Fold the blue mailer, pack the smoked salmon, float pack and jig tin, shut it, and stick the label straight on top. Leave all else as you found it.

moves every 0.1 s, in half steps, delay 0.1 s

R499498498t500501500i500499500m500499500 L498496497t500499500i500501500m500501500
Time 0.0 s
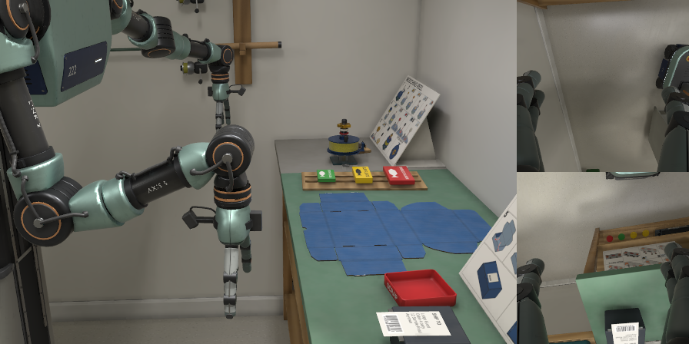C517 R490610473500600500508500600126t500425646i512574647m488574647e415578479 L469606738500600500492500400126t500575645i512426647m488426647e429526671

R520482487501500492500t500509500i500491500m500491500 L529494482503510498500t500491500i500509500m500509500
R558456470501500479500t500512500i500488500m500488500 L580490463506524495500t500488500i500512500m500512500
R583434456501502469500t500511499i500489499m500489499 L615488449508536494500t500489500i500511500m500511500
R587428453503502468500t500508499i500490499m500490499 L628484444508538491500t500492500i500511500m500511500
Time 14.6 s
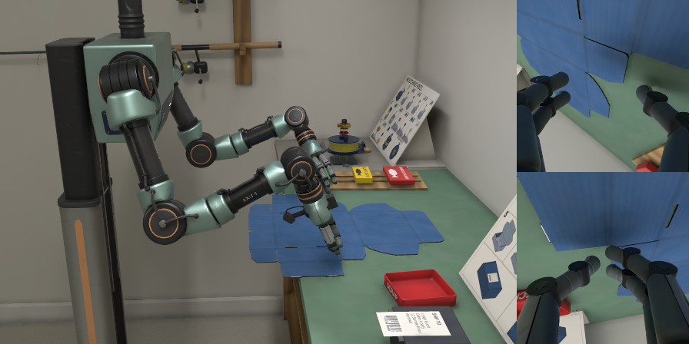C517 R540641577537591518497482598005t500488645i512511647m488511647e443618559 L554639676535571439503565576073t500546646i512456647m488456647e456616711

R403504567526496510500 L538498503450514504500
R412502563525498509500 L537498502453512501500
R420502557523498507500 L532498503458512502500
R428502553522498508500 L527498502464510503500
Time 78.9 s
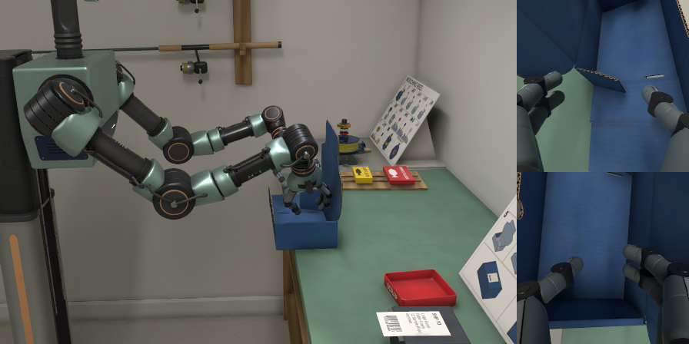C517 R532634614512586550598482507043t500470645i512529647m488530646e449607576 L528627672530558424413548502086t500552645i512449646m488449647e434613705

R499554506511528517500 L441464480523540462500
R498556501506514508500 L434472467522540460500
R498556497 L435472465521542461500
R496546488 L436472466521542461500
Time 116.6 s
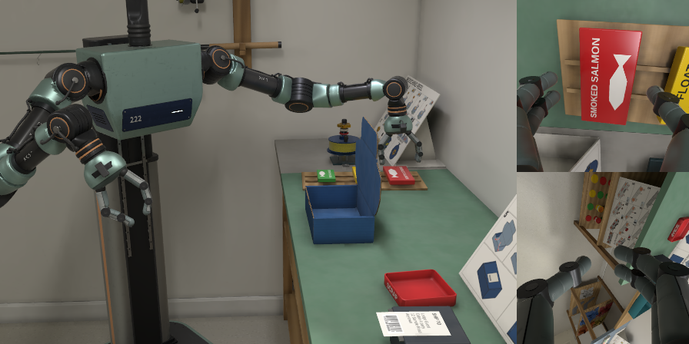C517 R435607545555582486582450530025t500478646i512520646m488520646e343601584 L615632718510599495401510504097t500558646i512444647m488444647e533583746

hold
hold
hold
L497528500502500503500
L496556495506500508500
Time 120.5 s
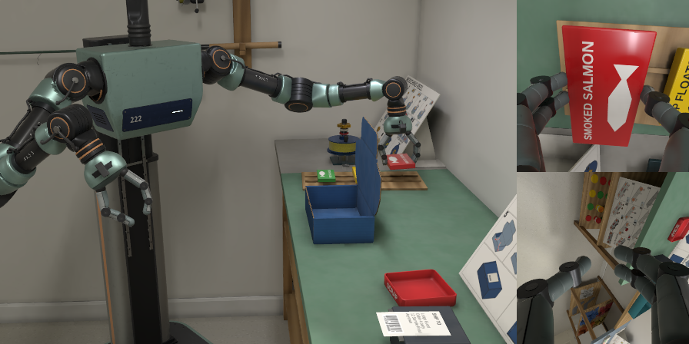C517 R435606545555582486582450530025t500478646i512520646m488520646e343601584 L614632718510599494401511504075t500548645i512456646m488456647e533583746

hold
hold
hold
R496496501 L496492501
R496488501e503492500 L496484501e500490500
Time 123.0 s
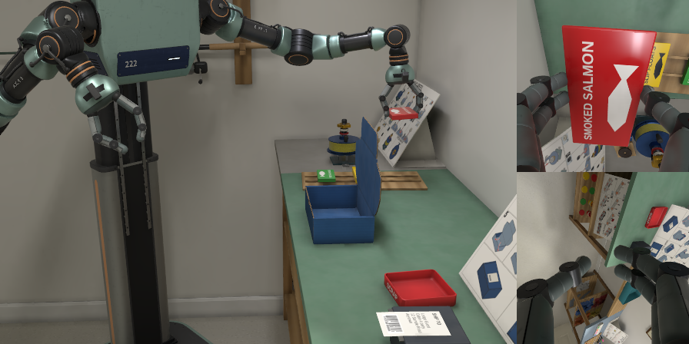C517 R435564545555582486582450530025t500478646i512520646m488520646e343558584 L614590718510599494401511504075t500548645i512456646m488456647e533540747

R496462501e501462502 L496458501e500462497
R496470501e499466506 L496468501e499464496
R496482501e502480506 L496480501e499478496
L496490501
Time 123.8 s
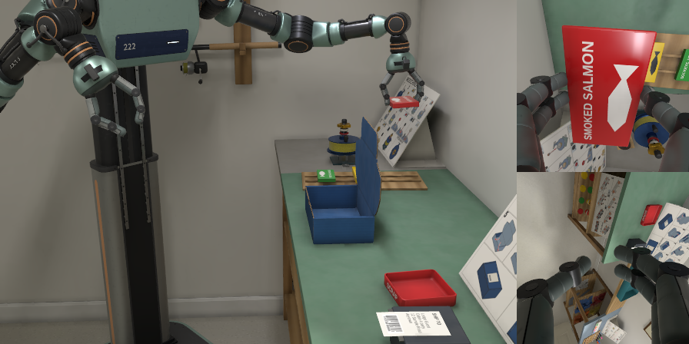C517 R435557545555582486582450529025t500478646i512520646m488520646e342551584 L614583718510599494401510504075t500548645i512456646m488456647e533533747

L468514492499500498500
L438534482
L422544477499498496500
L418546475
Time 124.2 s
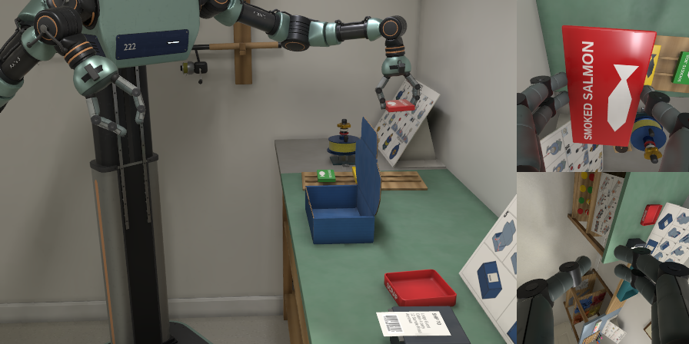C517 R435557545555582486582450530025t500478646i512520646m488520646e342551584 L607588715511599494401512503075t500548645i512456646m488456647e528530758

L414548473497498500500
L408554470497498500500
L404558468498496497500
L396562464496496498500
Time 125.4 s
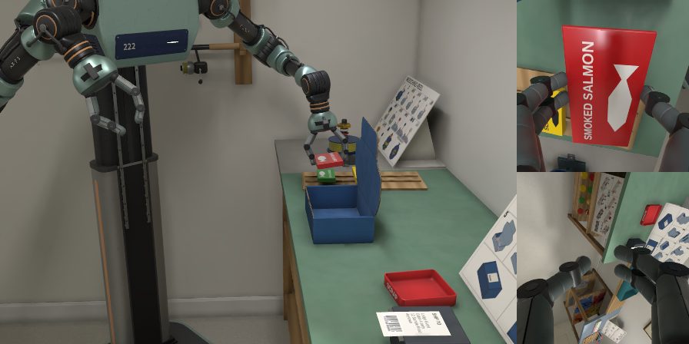C517 R435557545555582486582450530025t500478646i512520646m488520646e343551584 L551624691518598491402517498075t500548645i512456646m488456647e502558762

L496500384
L497500376
L496500371
L495498372
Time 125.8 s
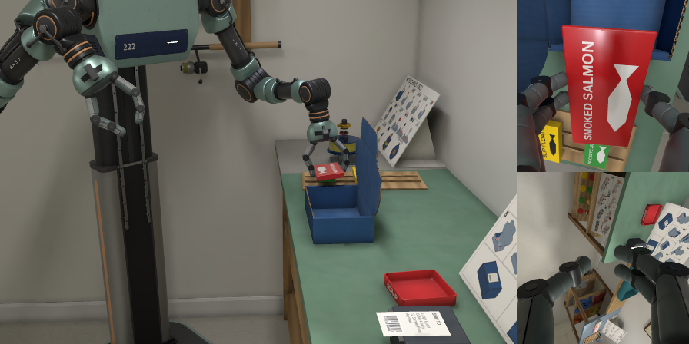C517 R435557545555582486582450529025t500478646i512520646m488520646e343551584 L551625666517598491401517498075t500548645i512456646m488456647e492577730

L495498372
L497498378
L499498420
L498498471
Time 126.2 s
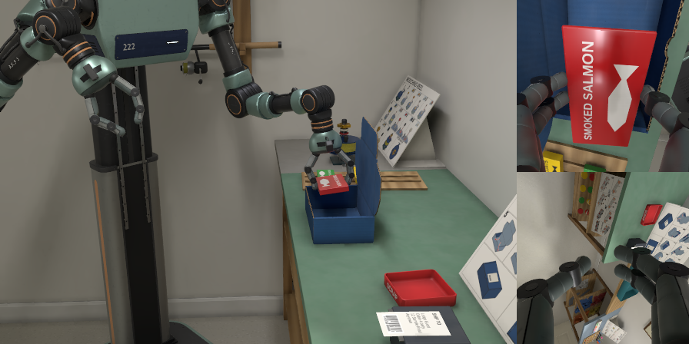C517 R434557544555582486582450529025t500478646i512520646m488520646e342551584 L550626640517598492401517498075t500548645i512456646m488456647e488578704

L498498501
hold
hold
hold
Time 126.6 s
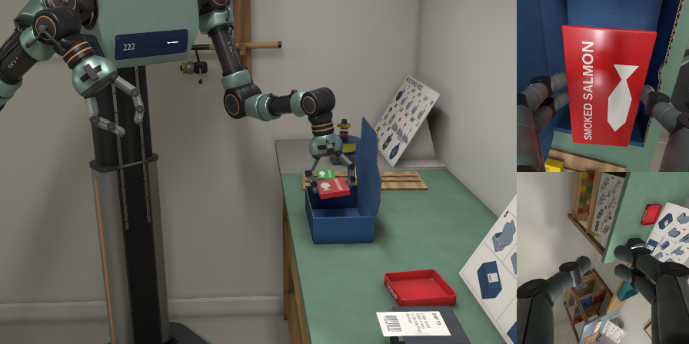C517 R435557545555582486582450530025t500478646i512520646m488520646e342551584 L550626639518598492402517498075t500548645i512456646m488456647e488578703

L503498500
L506500501
hold
hold
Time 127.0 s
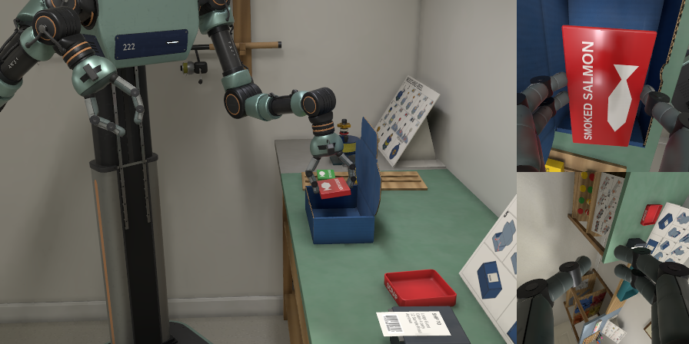C517 R435557544555582486582450529025t500478646i512520646m488520646e342551584 L551626638518598492402517498075t500548645i512456646m488456647e489578703

hold
hold
L501530492505498506500
L507566482508498514500
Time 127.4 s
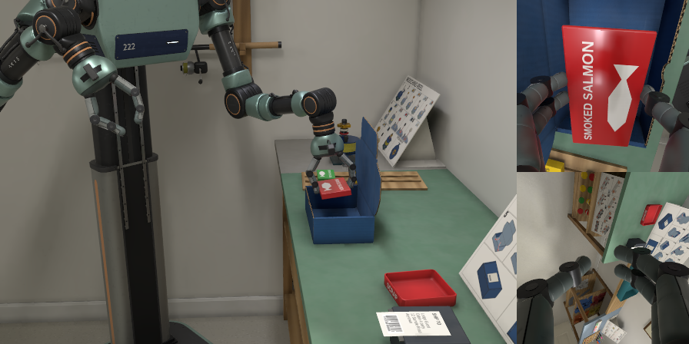C517 R435557545555582486581450529025t500478646i512520646m488520646e342551584 L551626639517598492402517498075t500548645i512456646m488456647e489578702

L509582475512500519500
L508578478511500517500
L505558486506500511500
L499542496502500506500
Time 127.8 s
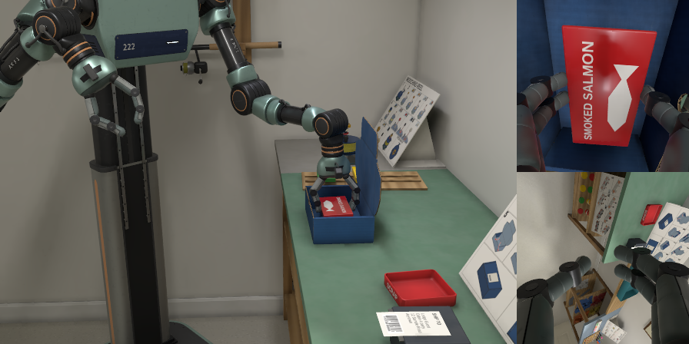C517 R435557544555582486582450529025t500478646i512520646m488520646e342551584 L553644634505600500400505498075t500548645i512456646m488456647e496572691

L497520502
hold
hold
hold
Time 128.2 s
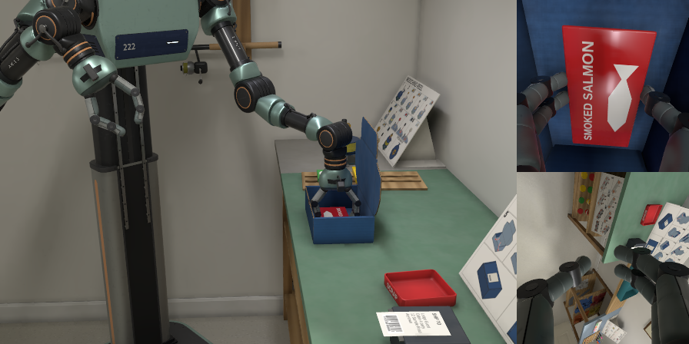C517 R434557545555582486581450530025t500478646i512520646m488520646e342551584 L552648633504600500400504498075t500548645i512456646m488456647e497571690

L501498502t500489500i500509500m500509500
L501498502t500496500i500503500m500503500
Lt500501500i500499500m500499500
Lt500502500i500498500m500498500
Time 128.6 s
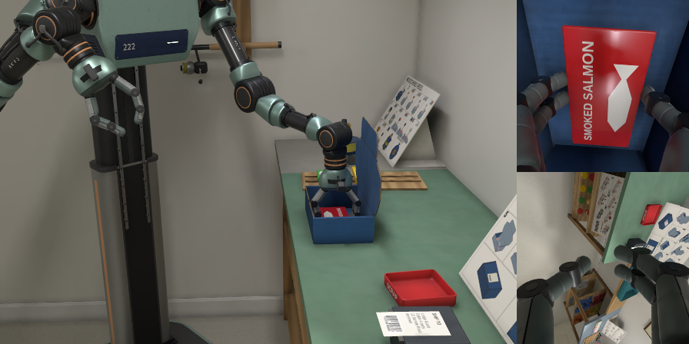C517 R435557545555582486582450529025t500478646i512520646m488520646e342551584 L553648633504600500400504498076t500549645i512456646m488455647e497571690

Lt500503500i500497500m500497500
Lt500504500i500496500m500496500
Lt500509500i500489500m500489500
Lt500507500i500490500
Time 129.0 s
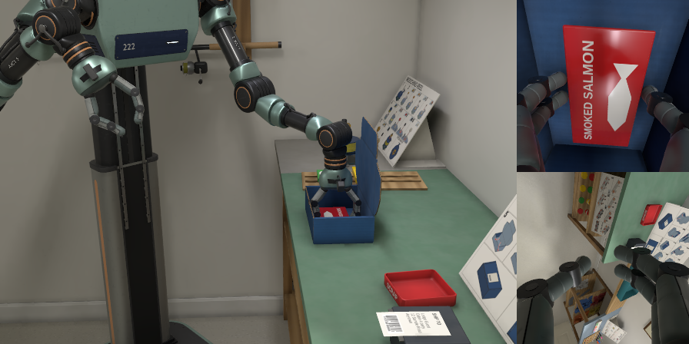C517 R434557545555582486581450529025t500478646i512520646m488520646e342551584 L553648633504600500400504498085t500553646i512452647m488451647e497571690

Lt500504500
hold
hold
hold
hold
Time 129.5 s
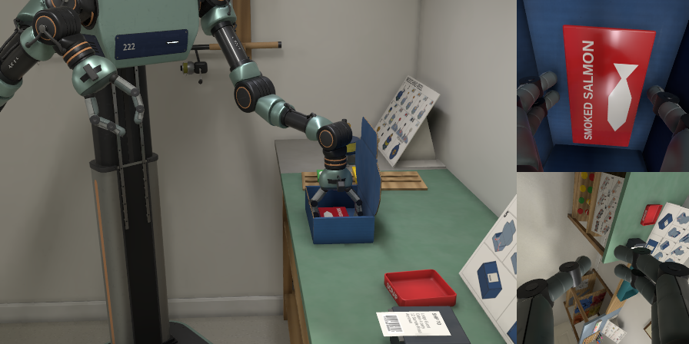C517 R435557545555582486581450529025t500478646i512520646m488520646e342551584 L553648633504600500400504498098t500559646i512443647m488443647e497571690

hold
L498462501t500493500i500509500m500508500
L500426503i500511500m500511500
L501410507t500495500i500505500m500505500
L497420520500500500500i500504500m500504500
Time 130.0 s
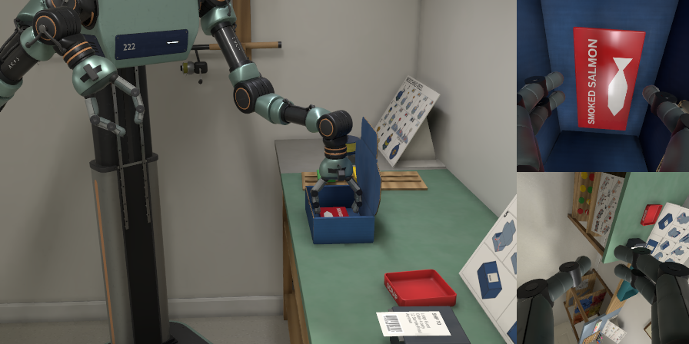C517 R435557545555582486581450529025t500478646i512520646m488520646e342551584 L553636634504600500400504498084t500552646i512452647m488451647e496572692

L497444558493500498500
L497474604488498494500t500498500
L496490632487498493500t500496500
L497490636484500492500t500499500
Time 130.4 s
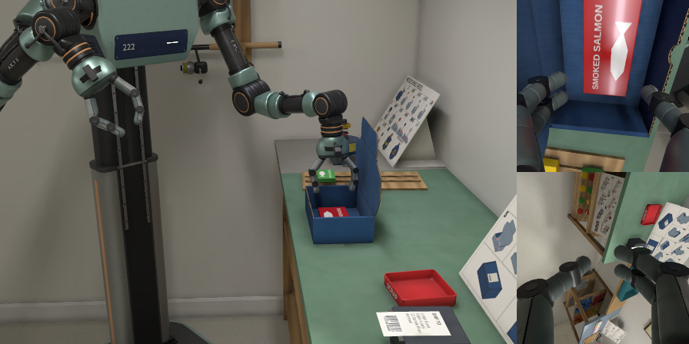C517 R435557544555582486581450529025t500478646i512520646m488520646e342551584 L552628651508599493400508496080t500551646i512453647m488453647e494577715

L496492632484500492500t500496500i500504500m500504500
L495492628487500493500t500497500i500501500m500501500
L494490613488500494500t500496500i500503500m500503500
L496490599488500494500t500499500i500498500m500499500
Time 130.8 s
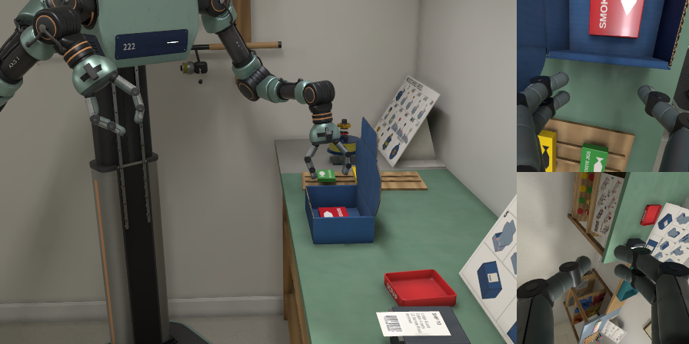C517 R435557545555582486581450530025t500478646i512520646m488520646e343551584 L552626677514598483401514495075t500547646i512455647m488455647e499567753

L500494591489498496500
L506496579490500497500t500501500i500498500
L511496573493500498500
L519498571494502499500
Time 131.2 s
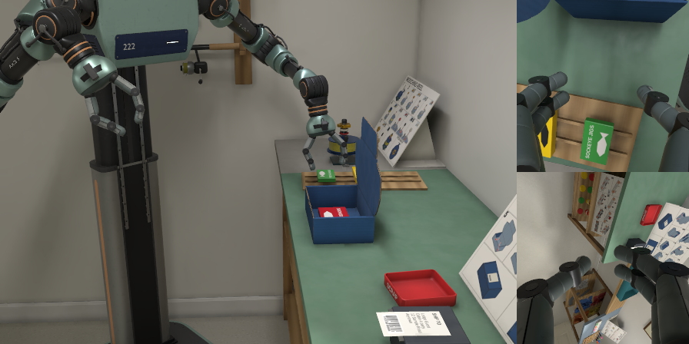C517 R435557545555582486581450530025t500478646i512520646m488520646e343551584 L553626694517596477401516494076t500547646i512454647m488454647e510539773

L547506570497504502500
L578514574501508504500
L594518576502508503500
L600520580502508503500
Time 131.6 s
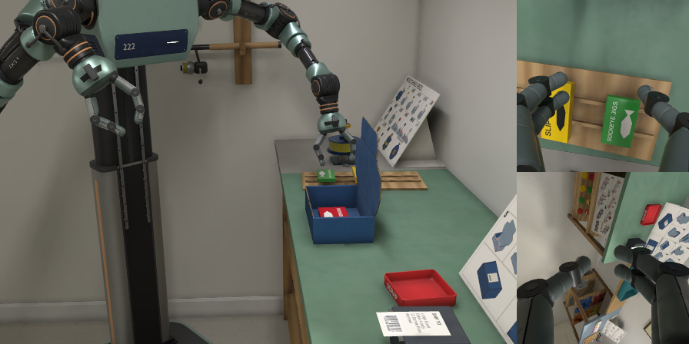C517 R435557545555582486582450529025t500478646i512520646m488520646e343551584 L567628709514596476401514498076t500547646i512454647m488454647e518526773

L594520579504508505500
L583518572502508506500
L551512546
hold
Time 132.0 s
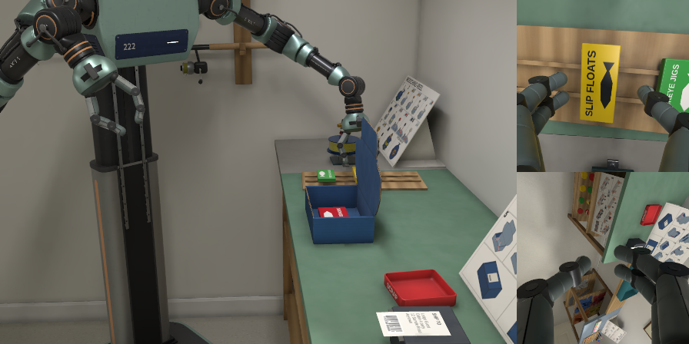C517 R435557545555582486582450530025t500478646i512520646m488520646e343551584 L584632723509597476401510503076t500547646i512454647m488454647e516538768

L500498503
hold
L498500501503500500500
L500526500505500504500
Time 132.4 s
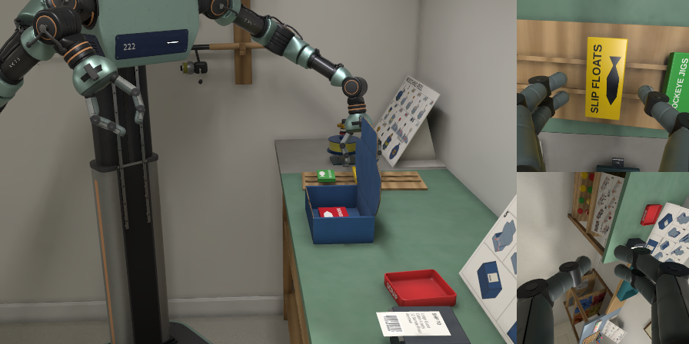C517 R435557545555582486582450529025t500478646i512520646m488520646e343551584 L584633723509597477401510503076t500547646i512454647m488454647e516539768

L502552496508500507500
L499558493509500508500
L499544496508502507500
L497524500
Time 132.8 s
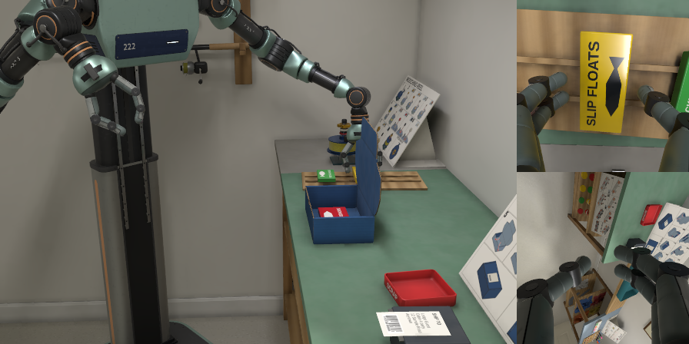C517 R435557545555582486582450529025t500478646i512520646m488520646e343551584 L585643723503598482400504504076t500547646i512454647m488454647e514552757

hold
L497498502
hold
Lt500496500i500504500m500504500
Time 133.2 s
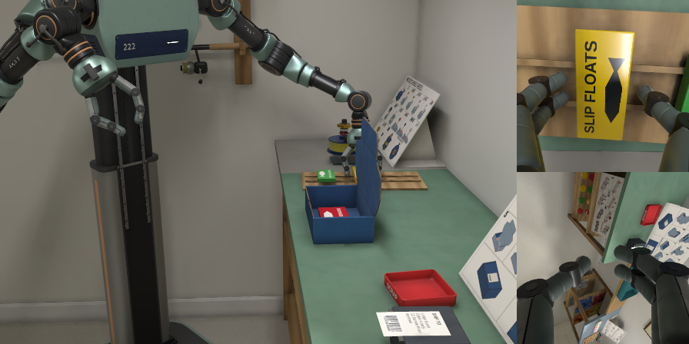C517 R435557545555582486582450530025t500478646i512520646m488520646e343551584 L585644723503598483400504505076t500547646i512454647m488454647e514553756

Lt500495500i500505500m500505500
Li500505500m500505500
Lt500496500i500505500m500505500
Lt500496500i500505500m500505500
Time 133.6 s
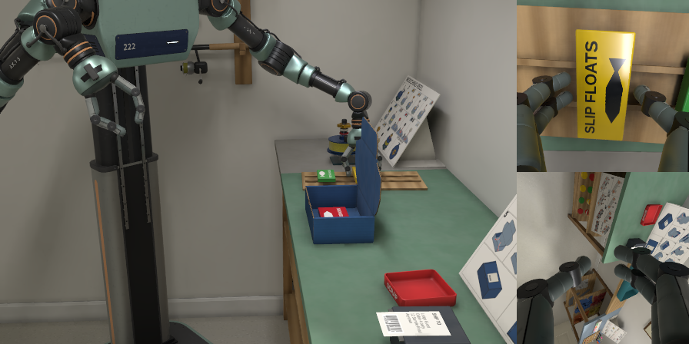C517 R435557545555582486582450529025t500478646i512520646m488520646e343551584 L585645722503598483400504504066t500542646i512459647m488460647e514553756

Lt500495500i500505500m500505500
Lt500495500i500505500m500505500
Lt500495500i500505500m500505500
Lt500495500i500505500m500505500
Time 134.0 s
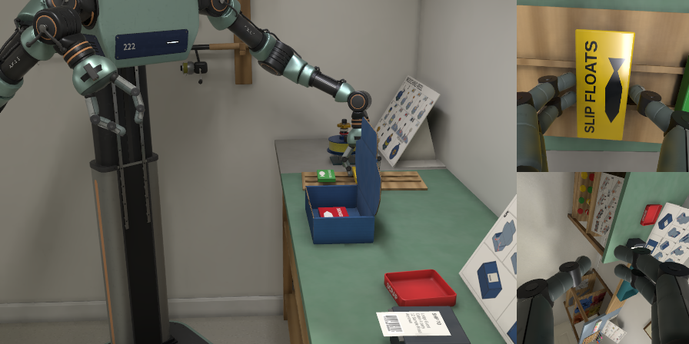C517 R435557545555582486582450530025t500478646i512520646m488520646e343551584 L585644723503598483400504504054t500536646i512465647m488465647e514553756

Lt500495500i500505500m500505500
Lt500497500i500502500m500502500
Lt500492498i500505499m500505499
Lt500487497i500509498m500509498
Lt500486497i500510498m500510498
Lt500486497i500511498m500512498
Li500511498
hold
Lm500511498
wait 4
L494496499
hold
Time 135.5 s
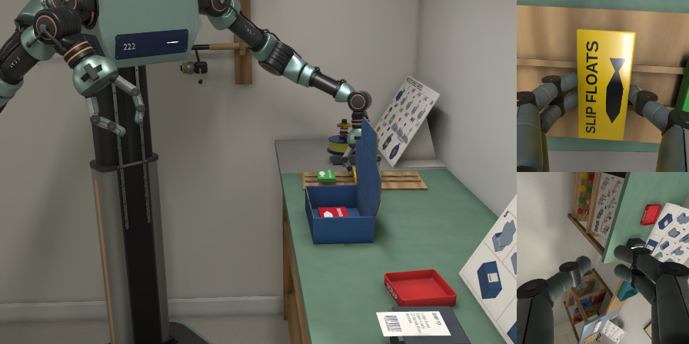C517 R435557545555582486582450529025t500478646i512520646m488520646e343551584 L585644723503598483400504504049t500534645i512467646m488468647e514553756

hold
hold
L500458503495498494500
L493422501491496489500
